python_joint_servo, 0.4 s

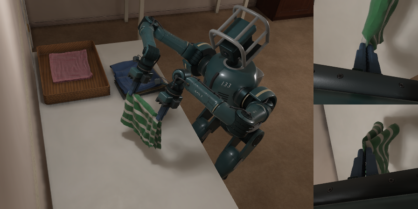R joints 126 39 -102 104 -84 83 -33, 500 -153 1060, 44 1 -90, -89 -11 -44, 4. L joints 114 23 -85 99 89 -95 -8, 481 47 1059, 44 1 -90, -89 -11 -43, 3. Torso joints 289. Base. Camera 1158 898 2097, -46 -59 -66, -83 56 7
right.servo_j([2.201, 0.688, -1.772, 1.810, -1.462, 1.445, -0.575])
right.gripper.move(0.004)
left.servo_j([1.995, 0.399, -1.489, 1.724, 1.557, -1.652, -0.138])
left.gripper.move(0.003)
torso.move(0.289)
base.move(0.000, 0.000, 0.000)

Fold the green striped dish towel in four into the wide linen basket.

right.servo_j([2.214, 0.716, -1.777, 1.862, -1.497, 1.436, -0.448])
right.gripper.move(0.005)
left.servo_j([1.986, 0.392, -1.497, 1.691, 1.513, -1.624, -0.266])
left.gripper.move(0.000)
